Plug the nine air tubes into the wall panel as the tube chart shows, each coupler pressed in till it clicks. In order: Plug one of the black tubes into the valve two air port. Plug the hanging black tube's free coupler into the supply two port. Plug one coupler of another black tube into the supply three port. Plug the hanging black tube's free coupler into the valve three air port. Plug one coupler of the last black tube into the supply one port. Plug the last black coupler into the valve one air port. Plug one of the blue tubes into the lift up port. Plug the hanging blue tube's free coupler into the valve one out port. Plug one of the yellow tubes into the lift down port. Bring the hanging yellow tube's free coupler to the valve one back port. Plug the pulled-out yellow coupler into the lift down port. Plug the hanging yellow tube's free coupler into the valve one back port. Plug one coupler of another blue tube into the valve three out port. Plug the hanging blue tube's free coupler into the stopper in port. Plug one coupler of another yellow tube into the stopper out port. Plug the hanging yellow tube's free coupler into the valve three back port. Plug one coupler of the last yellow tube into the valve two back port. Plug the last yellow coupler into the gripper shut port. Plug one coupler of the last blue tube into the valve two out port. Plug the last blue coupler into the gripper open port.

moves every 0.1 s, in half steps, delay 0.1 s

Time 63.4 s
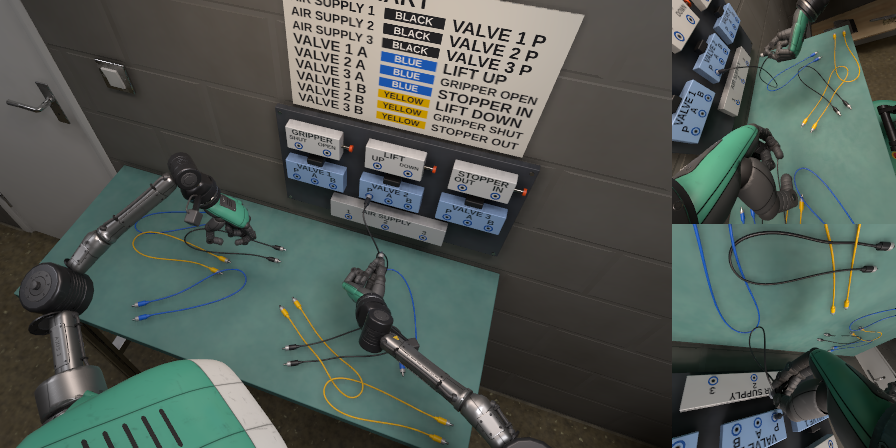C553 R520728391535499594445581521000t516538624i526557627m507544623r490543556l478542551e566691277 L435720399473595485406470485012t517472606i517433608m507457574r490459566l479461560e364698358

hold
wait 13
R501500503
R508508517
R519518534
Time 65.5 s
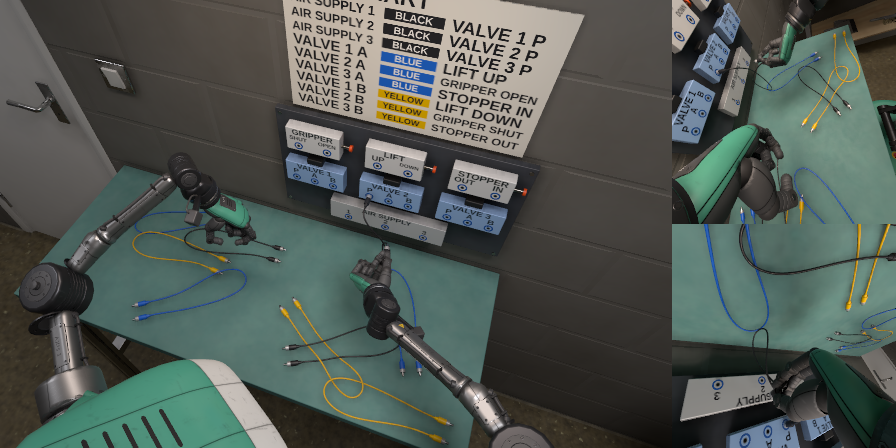C553 R525733400535500594445581521000t516538625i526557627m507544623r490543556l478542551e564693283 L436720399472595485406470485012t517472606i517433608m507457574r490459566l479461560e364698358

R504542555
R491542551
R477530535
R472516517
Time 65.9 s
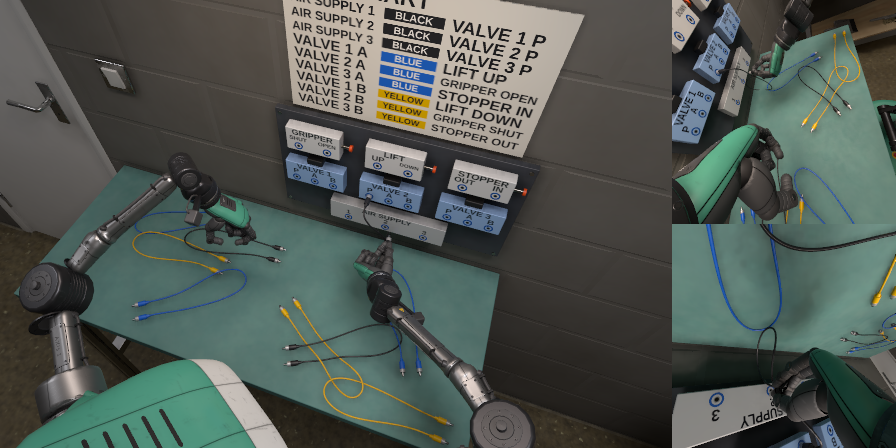C553 R527742412535500594445581521000t516538624i526557627m507544623r490543556l478542551e560697293 L436720399472595485406470485012t517472606i517433608m507457574r490459566l479461560e364698358

R480506506
R489502502
hold
hold
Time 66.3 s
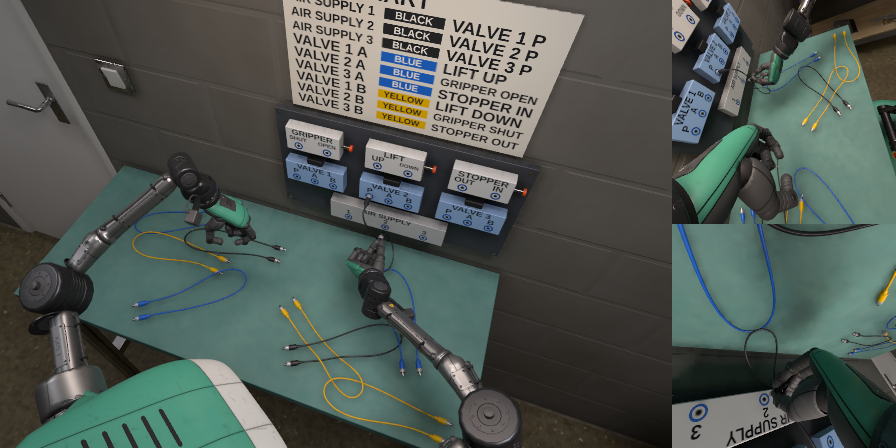C553 R523744415535500594445581521000t516538624i526557627m507544623r490543556l478542551e557699297 L435720399473595485406470485012t517472606i517433608m507457574r490459566l479461560e364698358

hold
hold
hold
hold
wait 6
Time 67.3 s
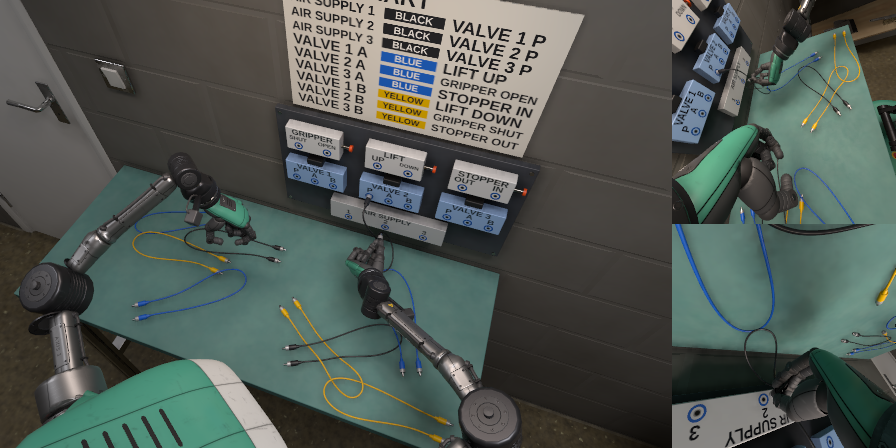C553 R523744415535500594445581521000t516538625i526557627m507544623r490543556l478542551e557699297 L435720399473595485406470485012t517472606i517433608m507457574r490459566l479461560e364698358

hold
hold
hold
hold
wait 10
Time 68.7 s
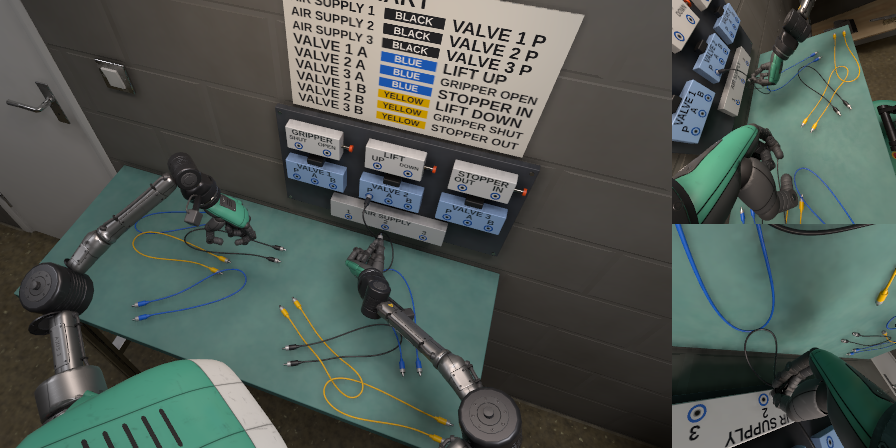C553 R523744415535500594445581521000t516538625i526557627m507544623r490543556l478542551e557699297 L435720399473595485406470485012t517472606i517433608m507457574r490459566l479461560e364698358

hold
hold
hold
hold
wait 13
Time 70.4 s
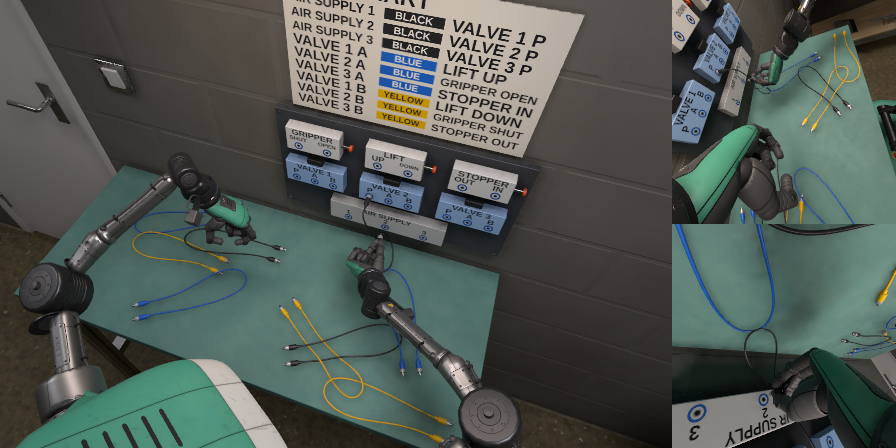C553 R523744415535500594445581521000t516538625i526557627m507544623r490543556l478542551e557699297 L435720399473595485406470485012t517472606i517433608m507457574r490459566l479461560e364698358

hold
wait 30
R510498514494496501500
R519494529491492503500
R515492529
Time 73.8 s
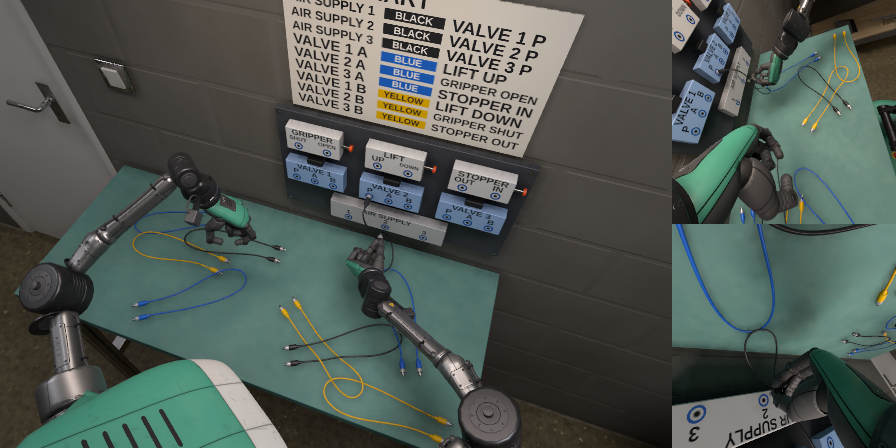C553 R523745416534501594444581519000t516538624i526557627m507544623r490543556l478542551e557698297 L435720399473595485406470485012t517472606i517433608m507457574r490459566l479461560e364698358

R505496518
R498500511
R498500513
R502500516
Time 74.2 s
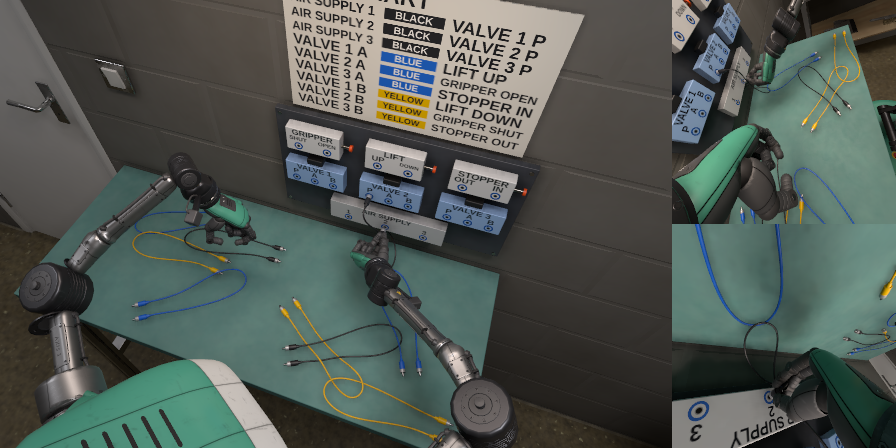C553 R525744420531504595443581515000t516538624i526557627m507544623r490543556l478542551e554695299 L435720399473595485406470485012t517472606i517433608m507457574r490459566l479461560e364698358

R506500516
R508500517
hold
hold
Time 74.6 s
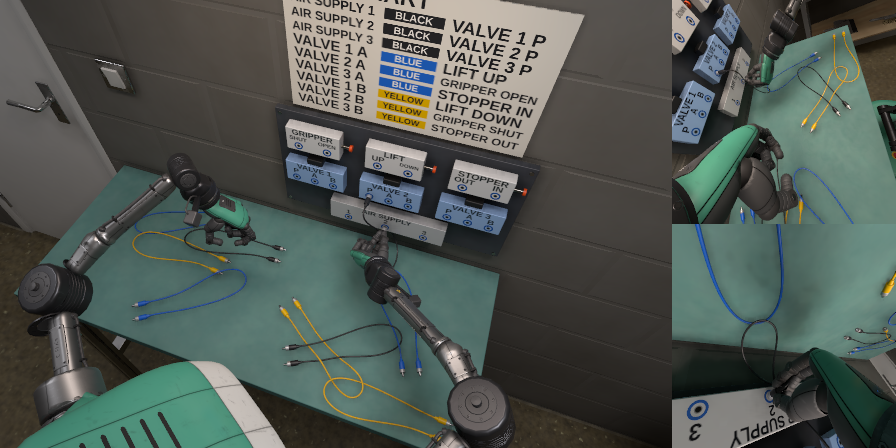C553 R525744422531504595443581515000t516538624i526557627m507544623r490543556l478542551e553695301 L435720398473595485406470485012t517472606i517433608m507457574r490459566l479461560e364698358

hold
hold
hold
hold
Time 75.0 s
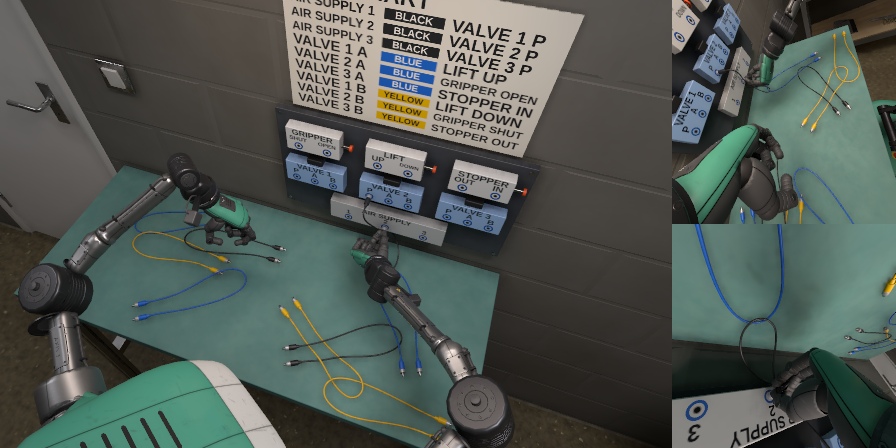C553 R525744422531504595443581515000t516538624i526557627m507544623r490543556l478542551e553695301 L435720398473595485406470485012t517472606i517433608m507457574r490459566l479461560e364698358

hold
hold
hold
R503498502
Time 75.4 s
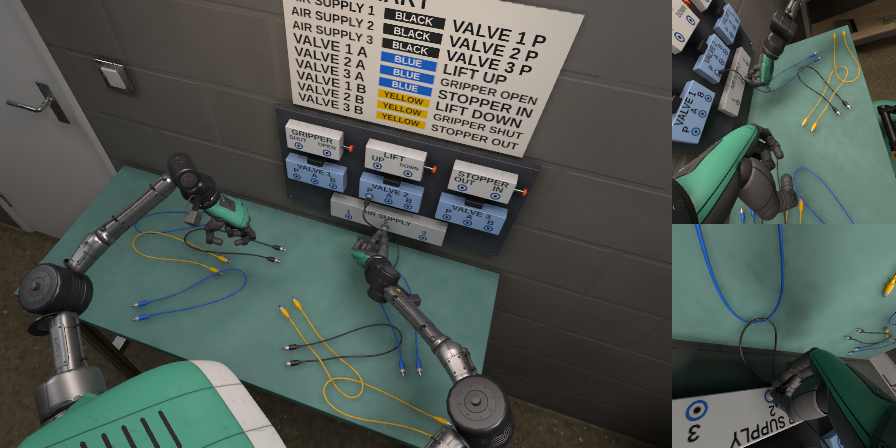C553 R525744422531504595443581515000t516538624i526557627m507544623r490543556l478542551e553695301 L435720398473595485406470485012t517472606i517433608m507457574r490459566l479461560e364698358

R501498498t501513496i496491497m499501500r500499502l500499501
R501500496501502498500t500502498i498499498m500510501r500498505l501498505
R499502494504504498500t499494500i498504499m501515503r500496507l501498508
R497504491506504499500t500493500i498504499m501513502r500498507
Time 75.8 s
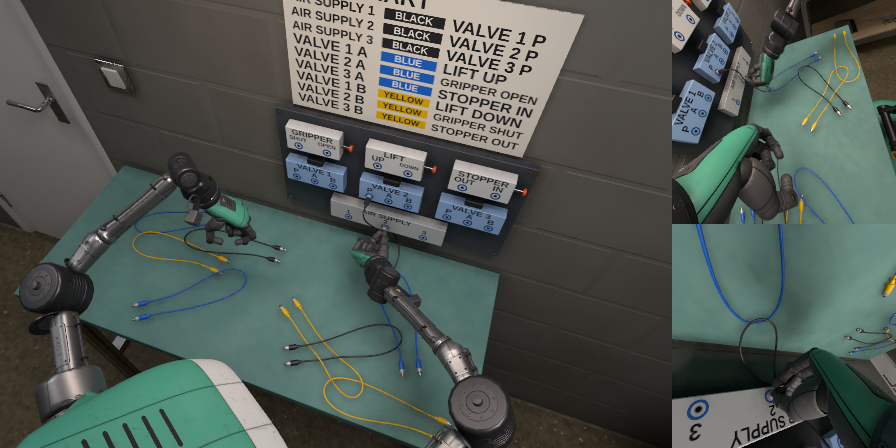C553 R525744421532504595443581516000t515538624i525559627m506546623r490542558l478541552e554695300 L435720399473595485406470485012t517472606i517433608m507457574r490459566l479461560e364698358

R497502486506504499500t500492501i499502499m500516503
R499500490t500497500i499501499m499513501r500501503l500500502
Rm499511501r500500502
hold
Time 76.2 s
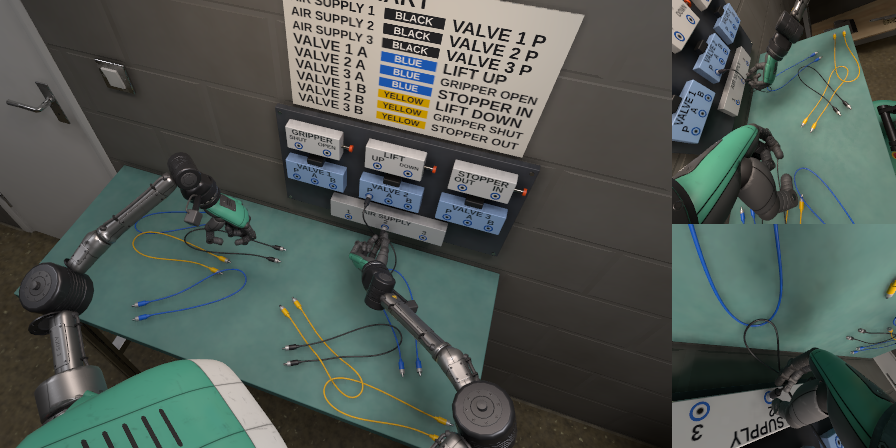C553 R525744419535501594444581520017t515531624i524562625m506563625r490540565l478540559e555698299 L435720399473595485406470485012t517472606i517433608m507457574r490459566l479461560e364698358

Rm500503501
Ri500499500m500500501
Rt500502500
Rt500504500i500497500m501495499
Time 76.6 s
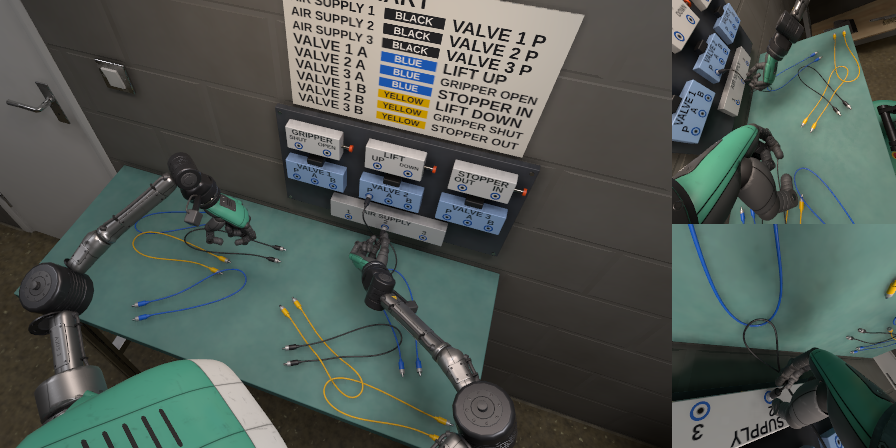C553 R525744419534500594444581520019t515531624i523562625m506567626r490540566l478539560e556698299 L435720399473595485406470485012t517472606i517433608m507457574r490459566l479461560e364698358

Ri500497500m501494499
Rt500504500i500496500m500494499
Rt500503500i500496500m500495500
Rt500503500i500496500m500496500
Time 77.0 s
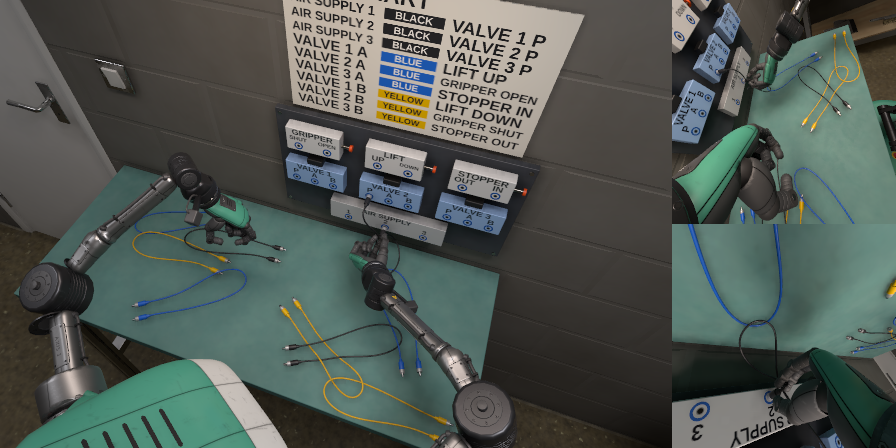C553 R525744419534500594444581520009t515536624i523559625m506561625r490540566l478539560e556698299 L435720399473595485406470485012t517472606i517433608m507457574r490459566l479461560e364698358

Rt500504500i500496500m500496500
Ri500496500m500495500
Rt500504500i500495500m500495500
R500498500t500499500i500501500m500495500
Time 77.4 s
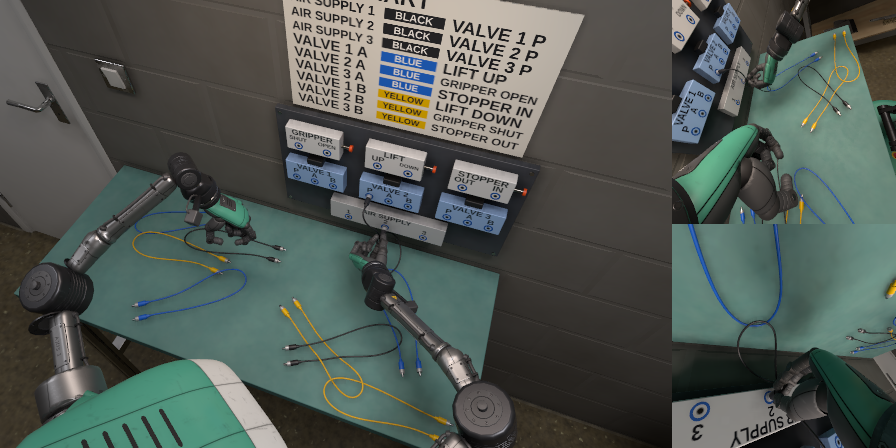C553 R525744419534501594444581520002t515539625i524555626m506556625r490540566l478539560e556698299 L435720399473595485406470485012t517472606i517433608m507457574r490459566l479461560e364698358

Rm500495500
Rt500503499i499497499m500499499
Rt500509498i499494499m500497498r500500499l501500499
R502500504t500510498r500500497l501500497
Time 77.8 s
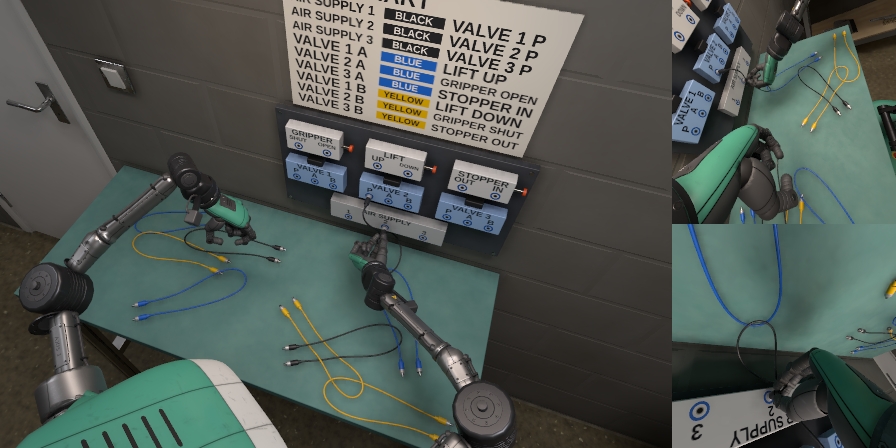C553 R525744419534500594444581520000t515538625i524554626m506553626r490540566l478539560e555698299 L435720399473595485406470485012t517472606i517433608m507457574r490459566l479461560e364698358

R503500507t501510497i499494498m499497498
R505500510t501511496i499493498m499496498r500500497l501500497
R506500516t501512496m500495498r500500497l500500498
R508500517t502512496i498492497r500500497l500500498
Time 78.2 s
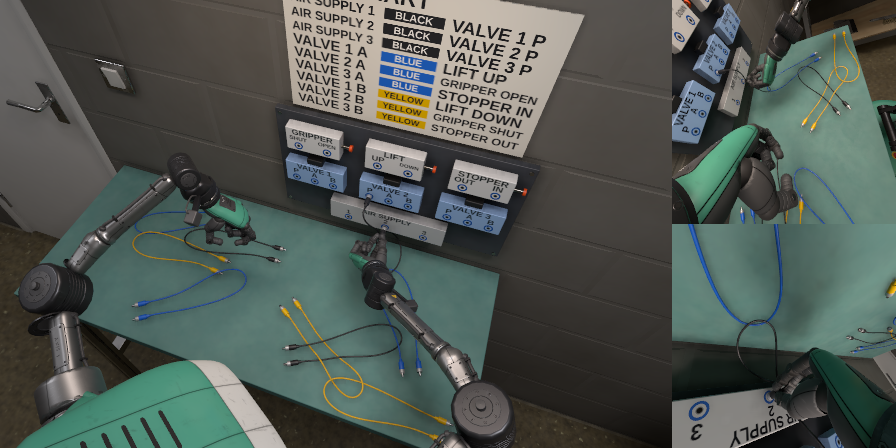C553 R525744420534501594444581520000t514542624i525554626m506552624r490540562l479540556e555698299 L435720398473595485406470485012t517472606i517433608m507457574r490459566l479461560e364698358

R511498519t502512496i497492497m500496498r500500497l500500498
R511500519r500500497l500501498
Rl500501498
Rr500501498l500501498
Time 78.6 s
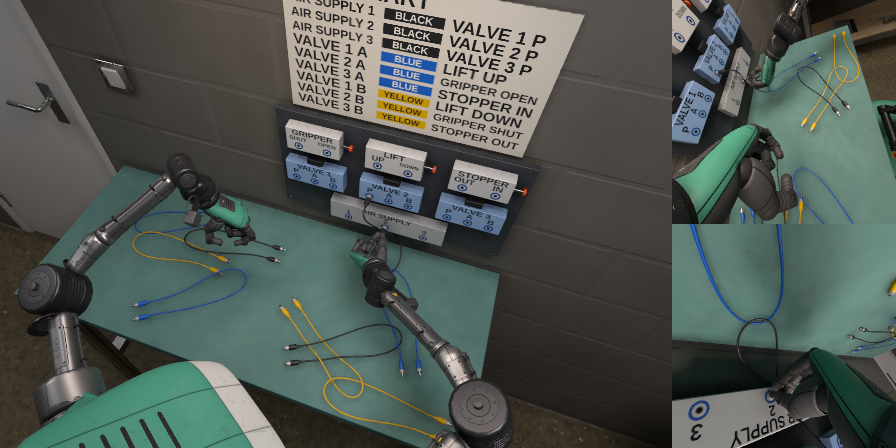C553 R525744421534501594444581520000t514543624i525554626m506551624r490540558l479540553e554698300 L435720398473595485406470485012t517472606i517433608m507457574r490459566l479461560e364698358

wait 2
R505500508r499501499l500501499
R502500501
R501500498
R501500496r500502499
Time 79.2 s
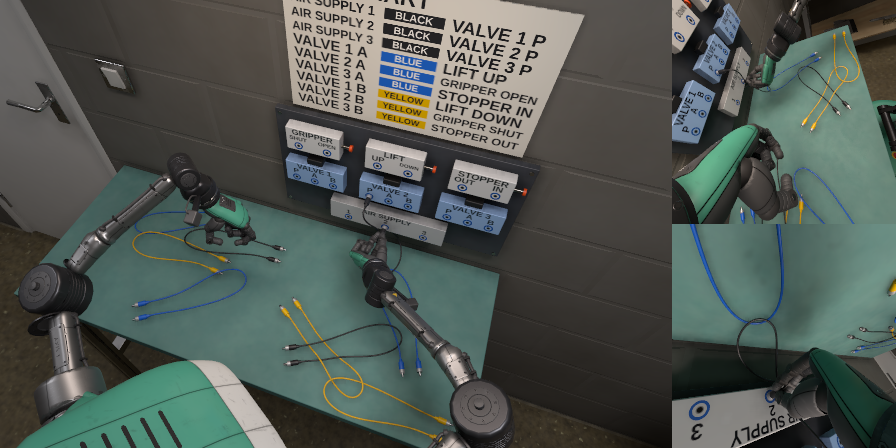C553 R525744421534501594444581520000t514543624i525554626m506551624r490541557l478542551e555698300 L435720399473595485406470485012t517472606i517433608m507457574r490459566l479461560e364698358

hold
R499500497t502509497m500497499
Rt501508497i498492497
hold
Rt501510496
Rt502511496i497491497m500496498
Rt502512496
